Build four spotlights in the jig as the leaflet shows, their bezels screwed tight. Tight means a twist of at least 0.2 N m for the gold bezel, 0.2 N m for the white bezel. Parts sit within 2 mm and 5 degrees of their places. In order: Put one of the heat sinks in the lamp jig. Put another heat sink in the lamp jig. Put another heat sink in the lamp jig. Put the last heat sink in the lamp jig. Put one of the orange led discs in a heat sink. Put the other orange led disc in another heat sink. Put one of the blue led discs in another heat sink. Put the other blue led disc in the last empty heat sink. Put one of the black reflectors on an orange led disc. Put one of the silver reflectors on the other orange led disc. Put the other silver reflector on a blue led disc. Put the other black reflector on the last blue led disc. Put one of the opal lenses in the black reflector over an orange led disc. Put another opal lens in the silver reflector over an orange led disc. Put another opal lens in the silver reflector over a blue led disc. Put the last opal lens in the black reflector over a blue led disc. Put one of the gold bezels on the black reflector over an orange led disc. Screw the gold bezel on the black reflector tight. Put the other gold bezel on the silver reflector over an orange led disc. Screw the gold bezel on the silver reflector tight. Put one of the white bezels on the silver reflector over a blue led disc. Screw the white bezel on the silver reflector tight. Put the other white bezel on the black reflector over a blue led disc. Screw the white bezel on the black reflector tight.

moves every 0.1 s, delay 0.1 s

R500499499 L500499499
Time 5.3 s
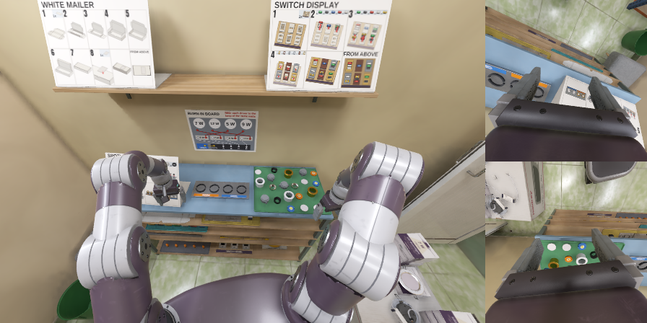C544 R590670340501600500402501482094e565560302 L417679363500600500401500483094e430576313 E490543

B501498503
B503494512
B506488524
B510483536
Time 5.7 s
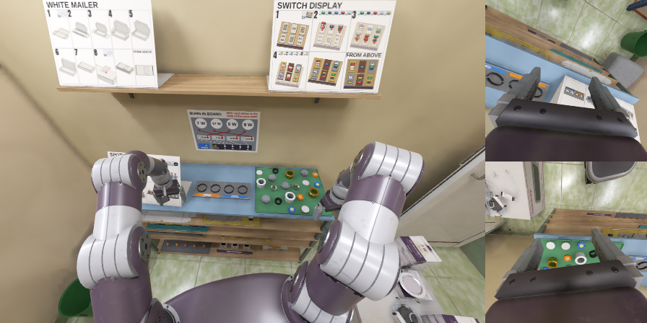C544 R590670340501600500402501482094e566560303 L418679363500600500401500483094e431576314 E490543

B513477547
B516472557
B518468566
B521466572
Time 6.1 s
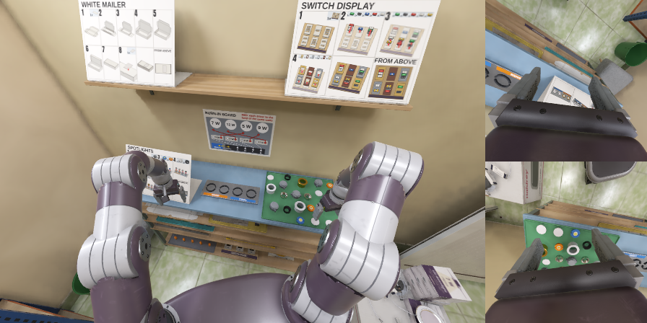C544 R590670340501600500402501482094e565560300 L417679363500600500401500483094e431576314 E490543

B522464577
R499499499 B523462580
B523461580
B523462579
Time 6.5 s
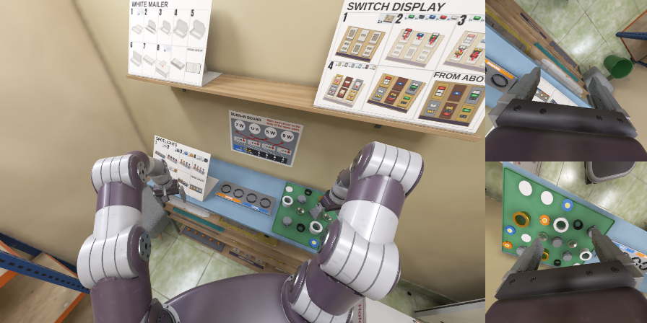C544 R590670340501600500402501482094e565560303 L417679363500600500401500483094e430576313 E490543

B522464576
B520466571
B518470563
B515474555
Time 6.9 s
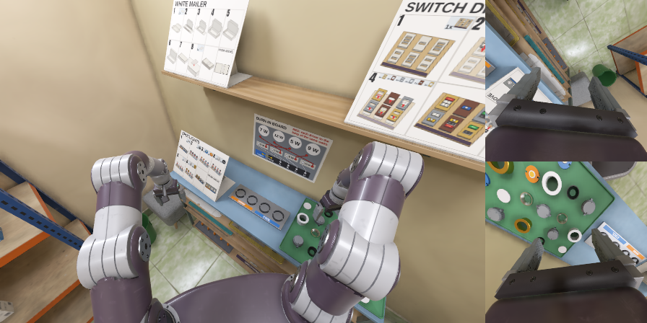C544 R590670340500600500402500482094e564560299 L417679363500600500401500483094e430576313 E490543

B512478545
B509484533
L499499498 B506490521
hold
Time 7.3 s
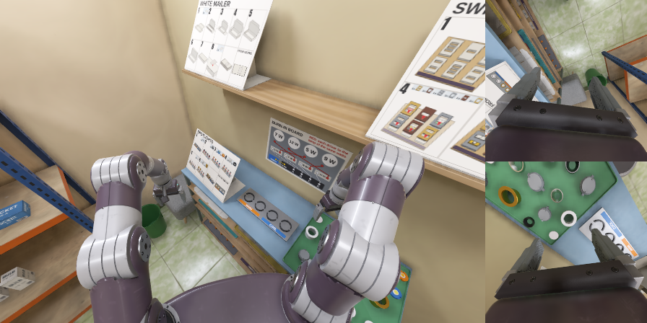C544 R590670339500600500402500482094e564560302 L417679363500600500401500483094e429576312 E490543

hold
hold
hold
hold
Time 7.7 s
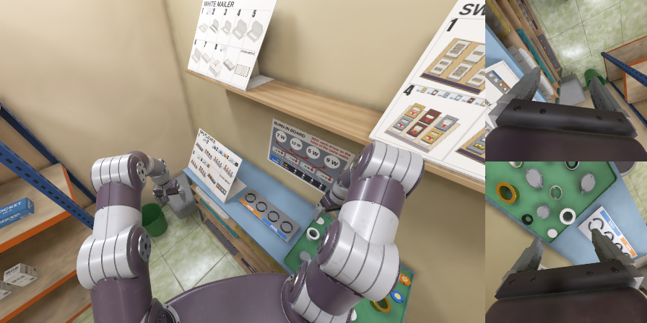C544 R590670340501600500402501482094e565560302 L417679363500600500401500483094e430576313 E490543

hold
hold
hold
hold
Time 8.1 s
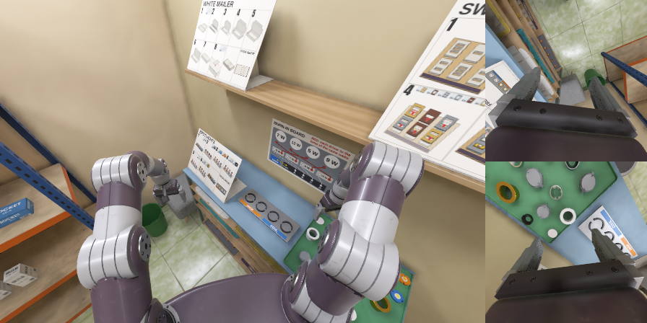C544 R590670340500600500402500482094e565560302 L417679363500600500401500483094e430576313 E490543

R500501499 L500501499
R500508499e500509501 L500508499e500510501
R500517499e500518500 L500517499e500518500
R499523499e500524501 L499523499e500524501
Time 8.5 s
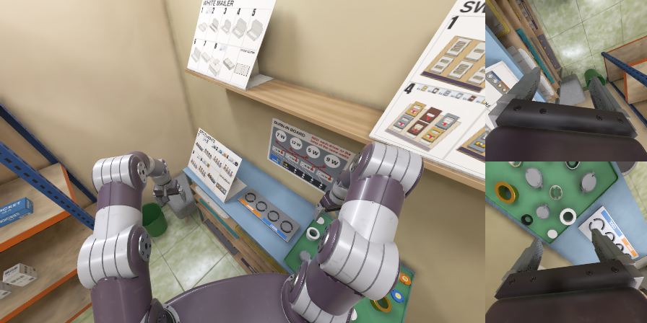C544 R590671340500600500402500482094e565559303 L417680363500600500401500483094e430575313 E490543

R499524499e501524502 L499525499e499525502
R499523499e501523502 L500524499e500524501
R500519499e500521500 L500519499e500521500
R500512499e498517498 L500511499e501516498
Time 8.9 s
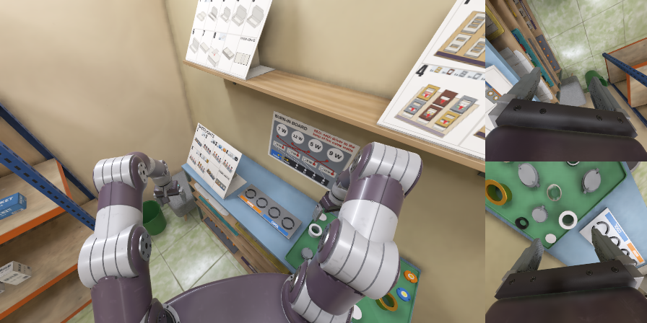C544 R590672340501600500402501482094e565560303 L417681363500600500401500483094e430576313 E490543

hold
hold
L499499499
hold
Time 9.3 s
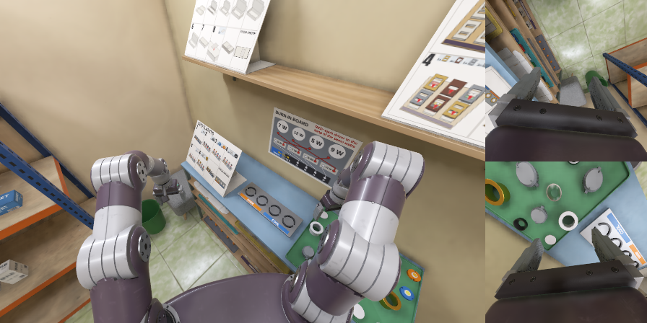C544 R590670340501600500402501482094e565560302 L417679363500600500401500483094e430576313 E490543

hold
E494502
E473508
E442517
E411526
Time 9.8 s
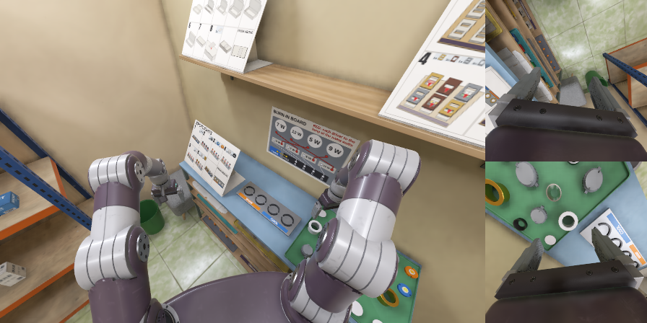C544 R587670342501600500402501479094e563560304 L414679361500600500402500480094e428576311 E488544

E395531
E401529
E427521
hold
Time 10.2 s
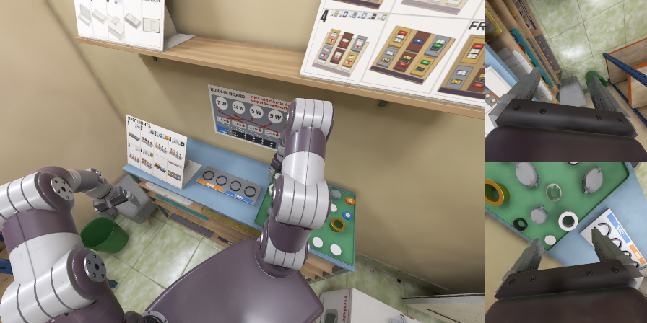C551 R537667368500600500417501444094e529557323 L370676320500600500417500445094e402573279 E466550

hold
hold
hold
hold
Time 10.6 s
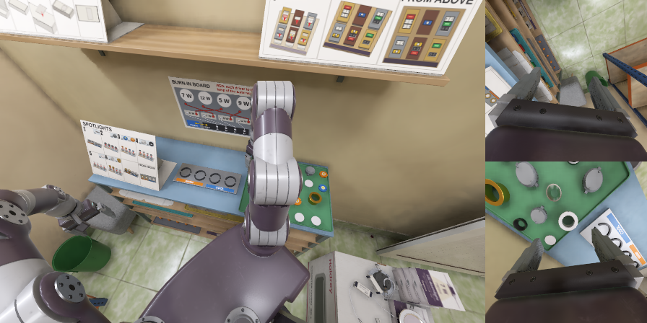C553 R517667372500600500426501433094e515556327 L358675301500600500425500433094e396572265 E458553

hold
R501500499500500500470
R506506501500503500500
R512513504500506500500
R520523509500511500500
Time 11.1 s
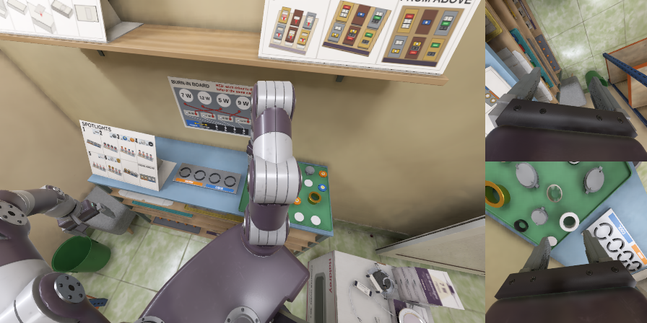C553 R519669373500600500423500436064e517558330 L358675300500600500426500433094e396572265 E458553

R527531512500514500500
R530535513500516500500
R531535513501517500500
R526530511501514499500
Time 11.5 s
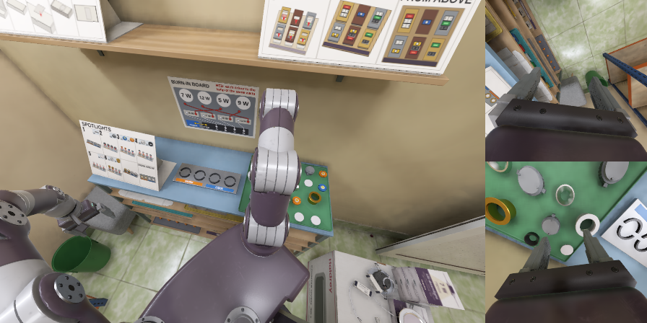C553 R531684379499600499411499454064e524570339 L358675300500600500426500433094e395572264 E458553

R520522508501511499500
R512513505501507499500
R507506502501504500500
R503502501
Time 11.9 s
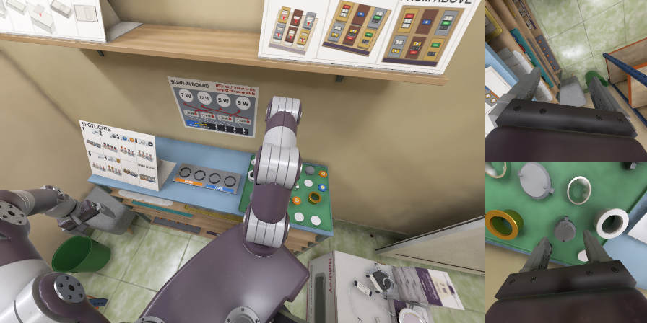C553 R536691381500600499407500464064e527576343 L358675300500600500426500433094e395572264 E458553

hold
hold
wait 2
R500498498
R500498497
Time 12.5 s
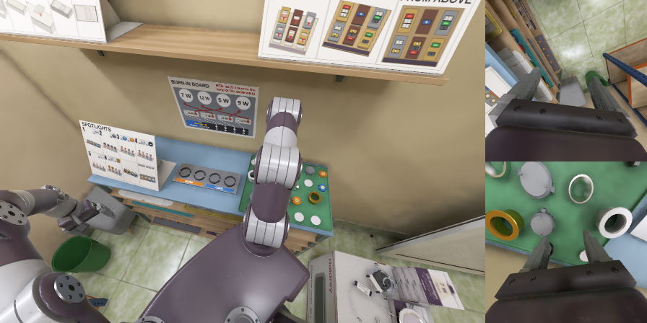C553 R537691382500600500406500465064e528577343 L358675300500600500426500433094e395572265 E458553

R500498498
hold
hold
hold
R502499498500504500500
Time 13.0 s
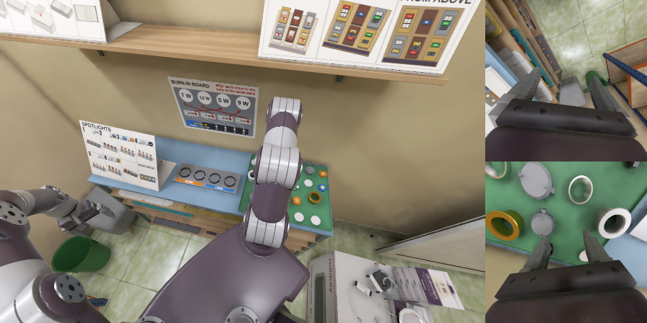C553 R537691381500600500406500465064e528576343 L358675300500600500426500433094e395572265 E458553

R504498498500509500500
R507498498500516499500
R510499498500522499500
R512499497500527500500
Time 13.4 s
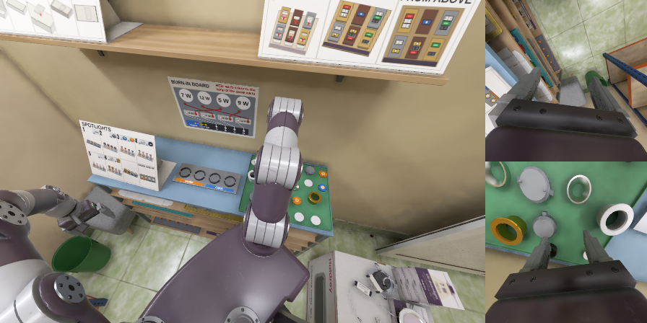C553 R538690381500600500403500477064e529576343 L358675300500600500426500433094e395572265 E458553

R513499497500529500500
R513498497500530500500
R513499497500529500500
R512499497500528499500
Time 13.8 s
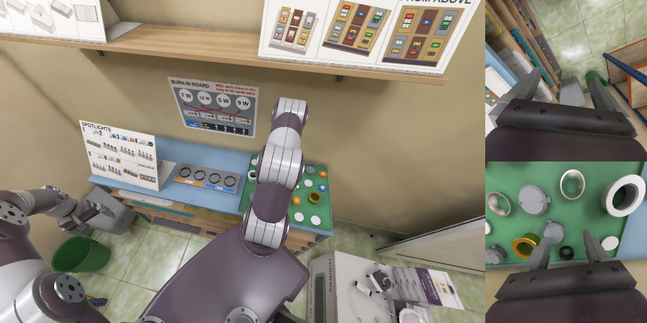C553 R544690380500600500403500523064e533576342 L358675300500600500426500433094e395572265 E458553

R511499497500526499500
R509498497501521500500
R507498497501515500500
R504499498500509500500
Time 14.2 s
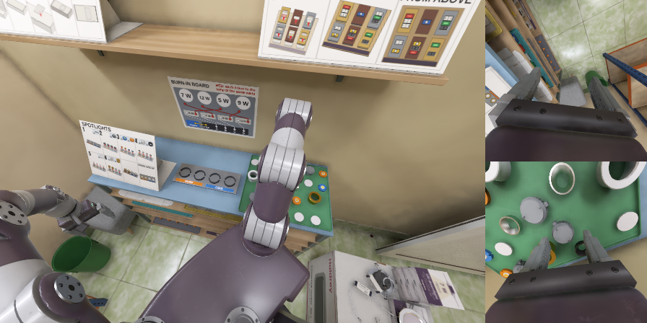C553 R549690380500600500416500555064e535576341 L358675300500600500426500433094e395572265 E458553

R502499499500505500500
R501499499
hold
hold
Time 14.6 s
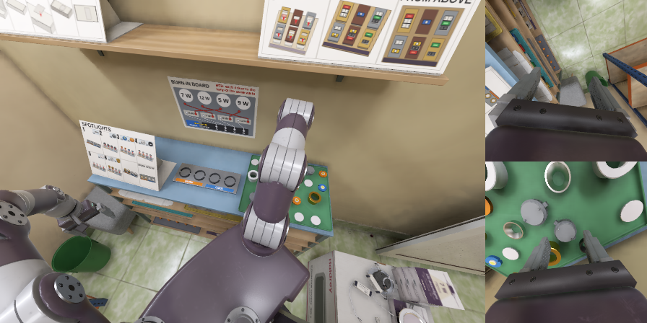C553 R550690379500600500420500560064e535577341 L358675300500600500426500433094e395572265 E458553

R501503498
R501508498499500500500
R501513498
R501516499
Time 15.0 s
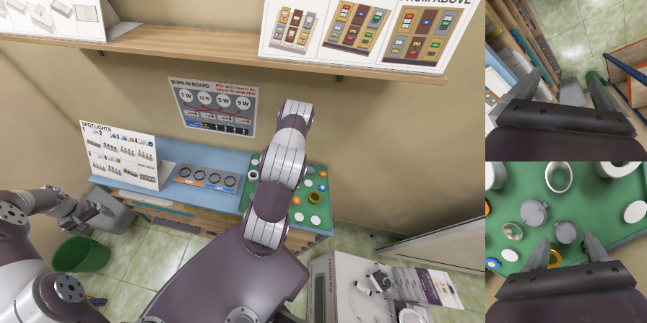C553 R550693379500600499420500560064e536578342 L358675300500600500426500433094e395572265 E458553

R500516498
R500513498
R500509499
R500505499501501500477
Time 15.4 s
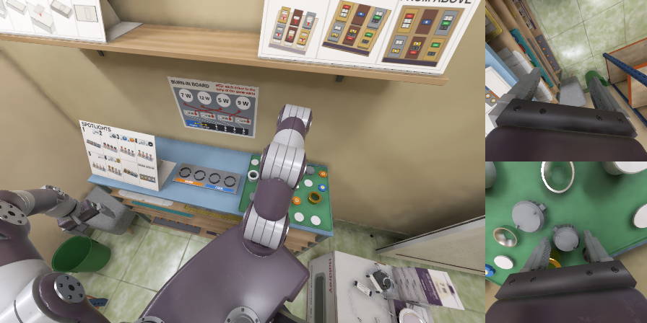C553 R550700379500600499420500560064e537584344 L358675300500600500426500433094e395572265 E458553

hold
hold
hold
R500498499
R500493499
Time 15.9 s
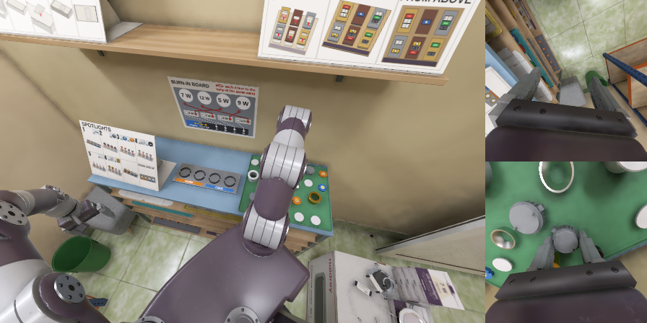C553 R550700379500600500421500561049e537584344 L358675300500600500426500433094e395572265 E458553

R500487499
R500480499
R499476499500499500500
R494478499500497500500
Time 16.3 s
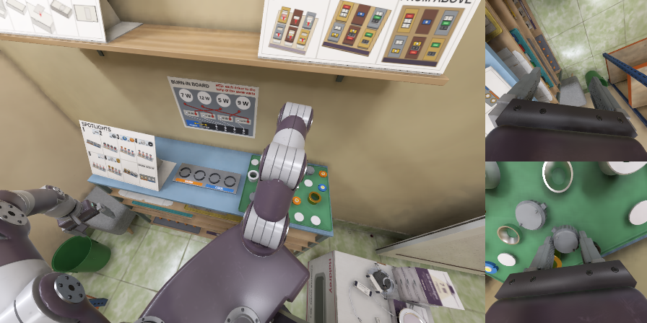C553 R550695379500600500421500561049e536581343 L358675300500600500426500433094e395572265 E458553

R487484499499493500500
R476489498499489500500
R466491498500486500500
R455493498500484500500
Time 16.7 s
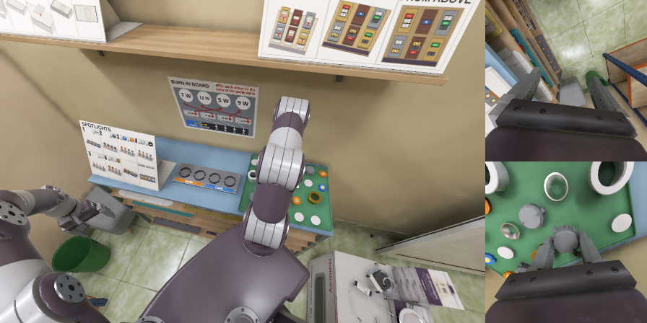C553 R541688379501600500413501548049e530574341 L358675300500600500426500433094e395572265 E458553

R446495498500483501500
R440498498500483501500
R436499498500483501500
R435499498500483501500
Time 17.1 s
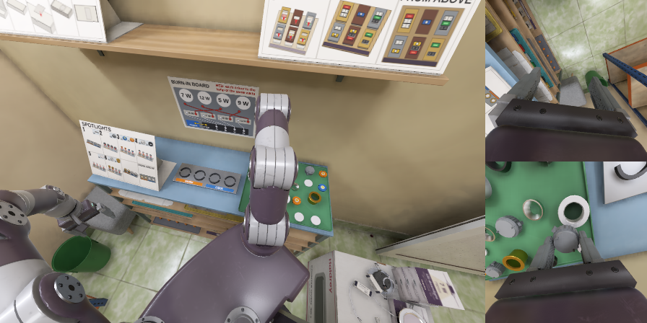C553 R517688379501600500403501526049e515572341 L358675300500600500426500433094e395572265 E458553

R434499498500483501500
R434500498500483501500
R434500498500484501500
R434499499500484501500
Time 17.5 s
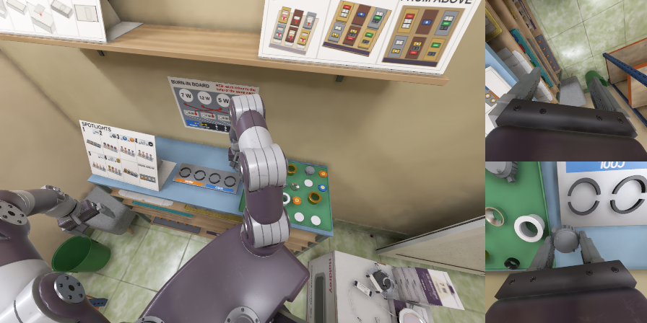C553 R493688379502600500400502505049e503573341 L358675300500600500426500433094e396572265 E458553

R434499498500483502500
R434500498500483502500
R434500498500483501500
R434499499500483501500
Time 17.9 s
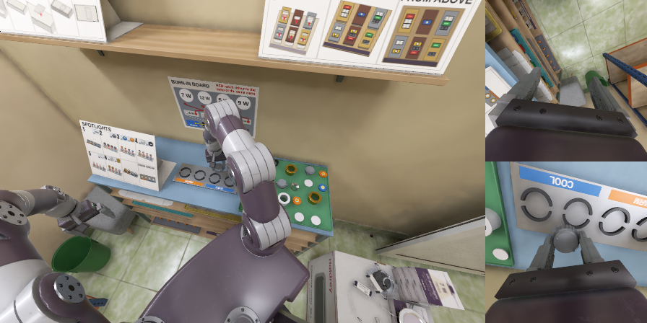C553 R462688379501600500402501478049e483578339 L358675300500600500426500433094e396572265 E458553

R435499499500483501500
R438500499500483502500
R442500498500483502500
R451500499500484501500
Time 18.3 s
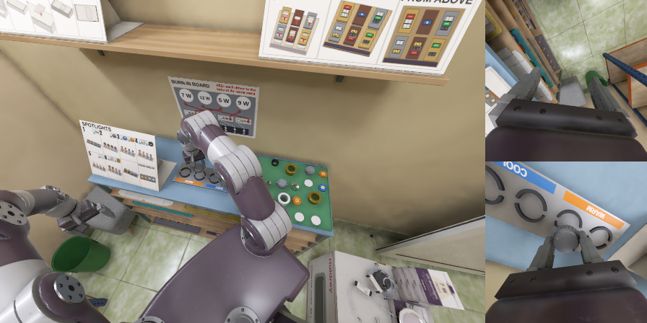C553 R439688379501600499409501458049e473584337 L358675300500600500426500433094e396572264 E458553

R460501499500484501500
R471503499500486501500
R480504499501489501500
R489504500501493501500
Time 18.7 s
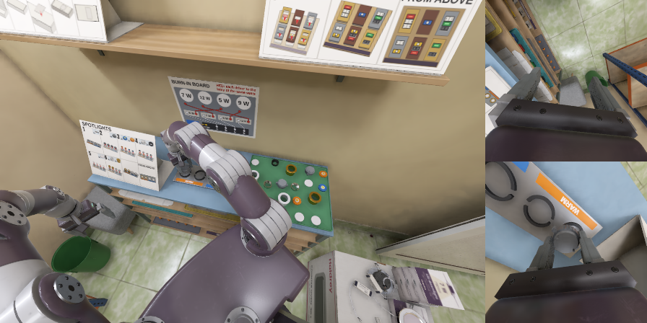C553 R423689378501600499422501438049e463595336 L358675300500600500426500433094e396572264 E458553

R495504500
R499506500500499501500
R500507500
R501505499
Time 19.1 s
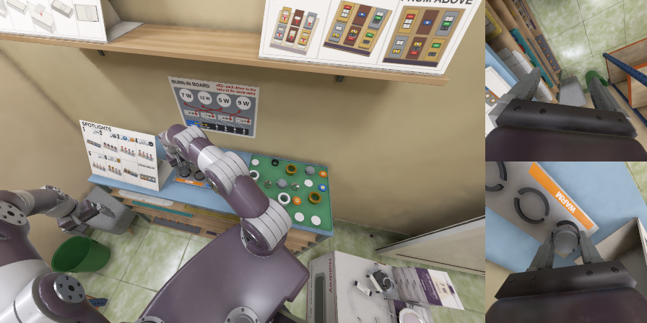C553 R421692379500600500423500436049e462597336 L358675300500600500426500433094e396572264 E458553

R501502499
hold
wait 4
R502499500
hold
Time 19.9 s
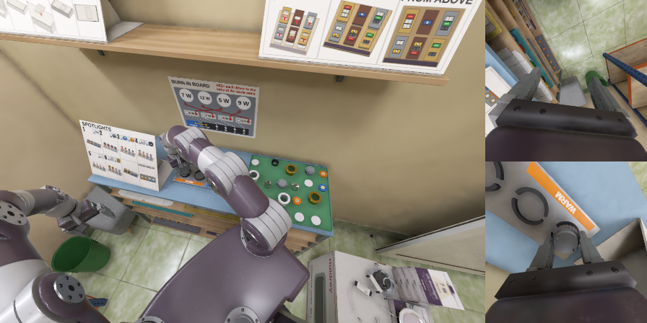C553 R421693379500600500423500436049e462598336 L358675300500600500426500433094e396572264 E458553

hold
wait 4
R500501501
R500503502
R499504502
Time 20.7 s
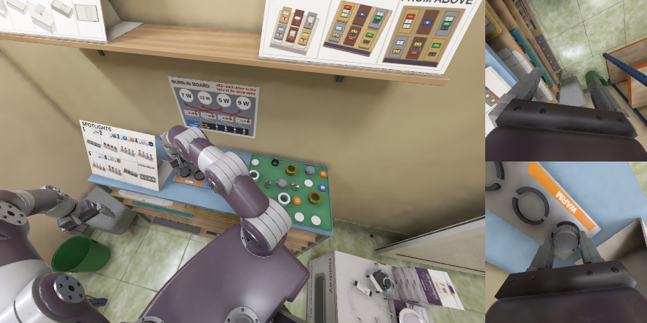C553 R421694379500600500423500436049e462600337 L358675300500600500426500433094e396572265 E458553

R499504502
R499505501
R501508500
R501506499
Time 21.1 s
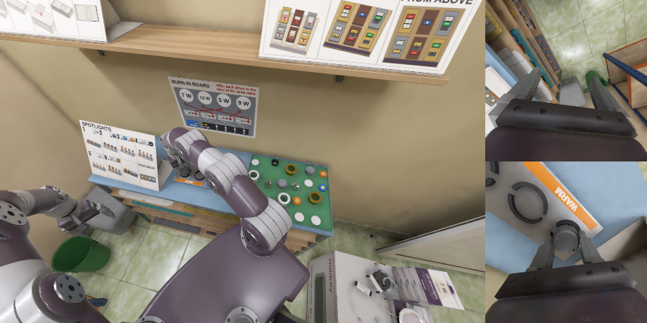C553 R421696380500600500423500436049e461602337 L358675300500600500426500433094e396572264 E458553

R501504499
hold
hold
hold
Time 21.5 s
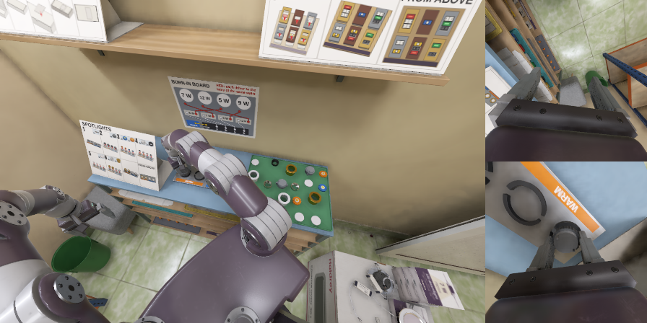C553 R421698380500600500423500436049e461604337 L358675300500600500426500433094e396572264 E458553

R501499499500500500514
hold
hold
hold
R501496499
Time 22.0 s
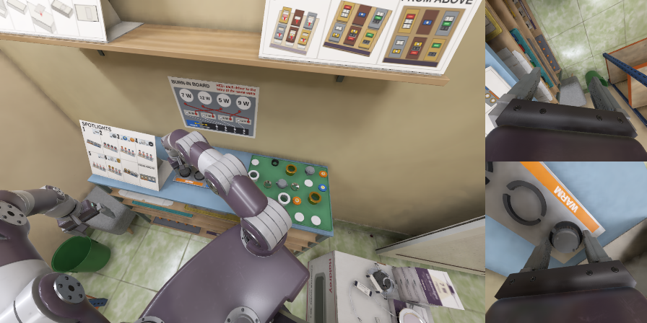C553 R421698380500600500423500436063e461604337 L358675300500600500426500433094e396572264 E458553

R501492499
R501486500
R501480500
R504479498500501500500
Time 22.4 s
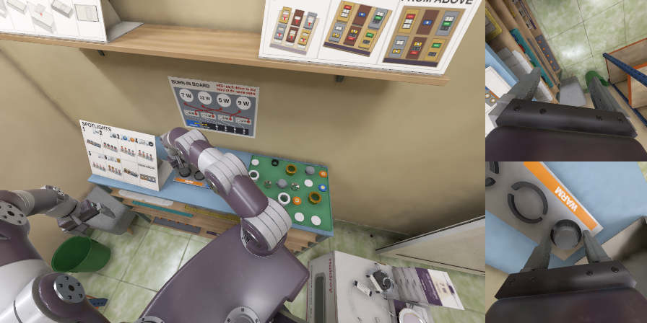C553 R421694380500600500423500436063e461602337 L358675300500600500426500433094e396572264 E458553

R509484495500503500500
R518488492500507500500
R528490489499510500500
R538492485499512500500e516467498 Le499503501
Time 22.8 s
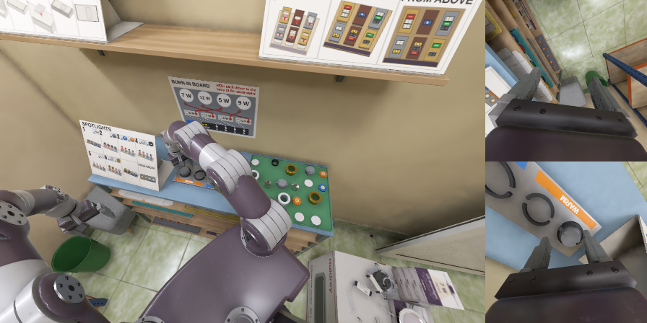C553 R426688378500600500419500441063e464593336 L358675300500600500426500433094e396572264 E458553

R548495481500513499500
R555496477500513499500
R560498475500513499500
R562498475500513499500
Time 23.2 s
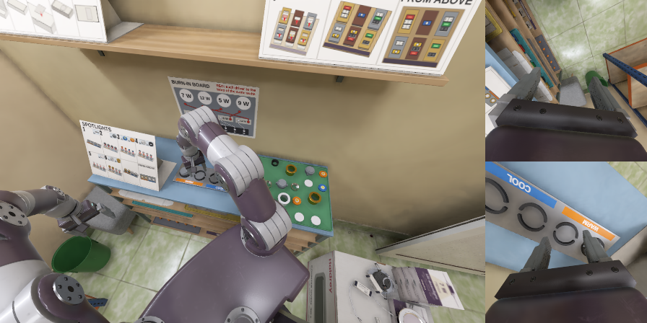C553 R449687369500600500409500459063e476575333 L358676300500600500426500433094e396572264 E458553

R563499475499513499500
R563499474499513499500
R563499474499513499500
R563499474500513499500
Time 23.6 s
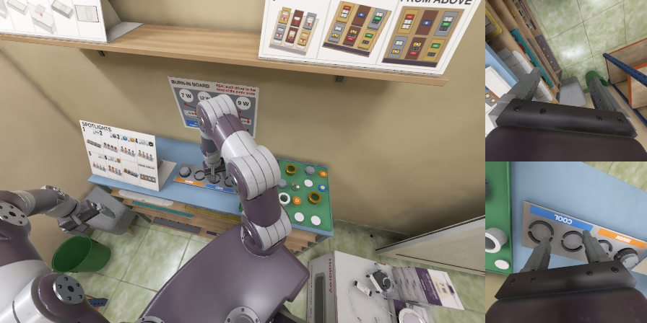C553 R471687360500600500403500474063e485569331 L358676300500600500426500433094e396573264 E458553

R562499474500513499500
R560500475500513499500
R557500477499513499500
R551500479499513499500
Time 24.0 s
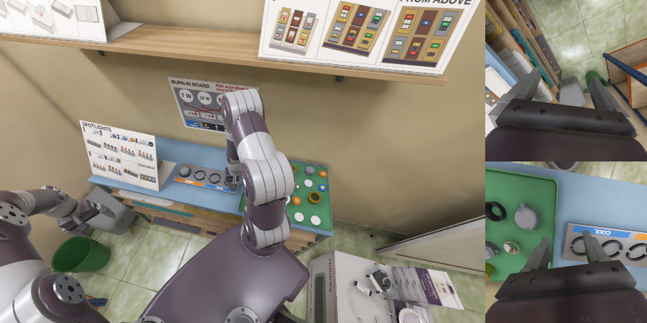C553 R496687349499600500400499493063e500563330 L358676300500600500426500433094e396573265 E458553

R543500482500513499500
R533501486500512499500
R523503490500510499500
R515504494500507499500
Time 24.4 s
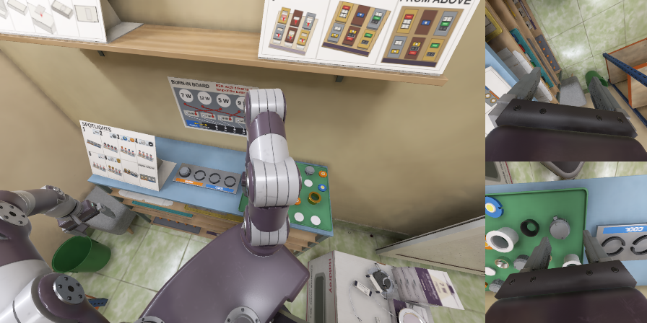C553 R512687342499600500401499511063e512562329 L358676300500600500426500433094e395573265 E458553

R509504497
R504505498500501500500e503506499 Le500500501
R502506498e501506499
R501506499e500507499 Le500500500
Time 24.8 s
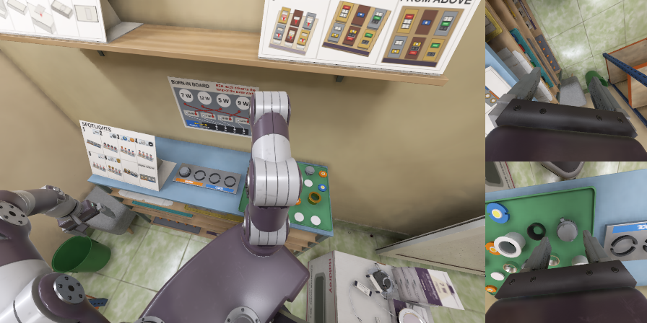C553 R515690341500600500401500516063e515564329 L358675300500600500426500433094e395572265 E458553

R501504499e500504500
Re500502499
R500500499
hold
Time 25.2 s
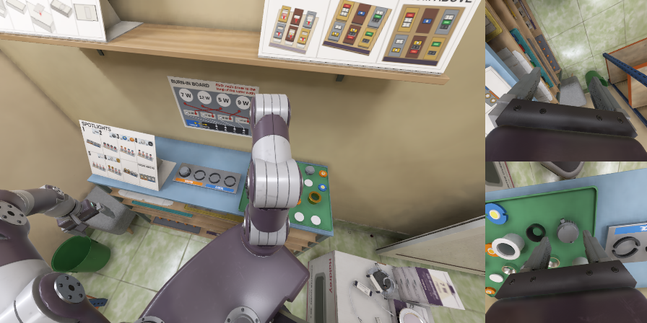C553 R516690341500600500401500515063e515565329 L358675300500600500426500433094e396572265 E458553

hold
hold
R500503500
R499508500e498509502 Le500500500
R499513501e498514501 Le500499500
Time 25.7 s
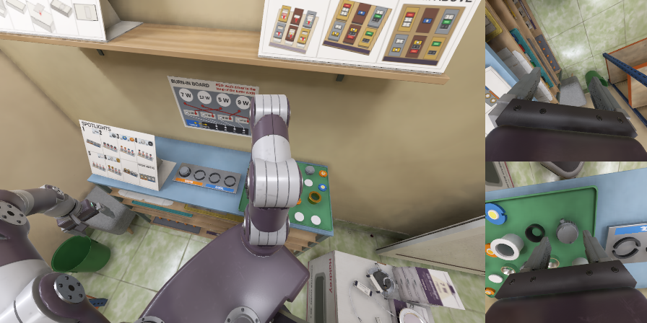C553 R515691342500600500401500516063e515565329 L358675300500600500426500433094e396572265 E458553

R499515501e498516501 Le499499501
R500515499e499516502 Le499498501
R500513499e499513502 Le499499502
R500509499e499509502
